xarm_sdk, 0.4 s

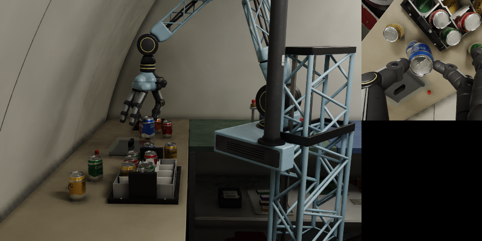R 417 358 1062, 0 2 -100, -4 100 2, 42, tips 0 -35 176, 30 97 176, 0 31 178, -30 97 176. Base. Camera -754 1198 1362, 74 -64 -22, -65 -76 0
arm.set_servo_cartesian([417.4, 358.0, 1062.3, 178.9, 0.0, -177.5])
arm.set_gripper_position(235)
arm.move_thumb(0.0, -34.6, 175.8)
arm.move_index(30.3, 96.8, 175.9)
arm.move_middle(0.0, 30.8, 178.0)
arm.move_ring(-30.3, 96.7, 175.8)
base.move(0.0, 0.0, 0.0)

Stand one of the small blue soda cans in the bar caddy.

arm.set_servo_cartesian([352.1, 440.5, 1061.2, 178.6, -0.2, -177.4])
arm.set_gripper_position(153)
arm.move_thumb(0.0, -23.8, 172.9)
arm.move_index(30.3, 96.4, 176.1)
arm.move_middle(0.0, 15.3, 173.1)
arm.move_ring(-30.3, 96.5, 176.0)
base.move(0.1, 0.0, 0.0)
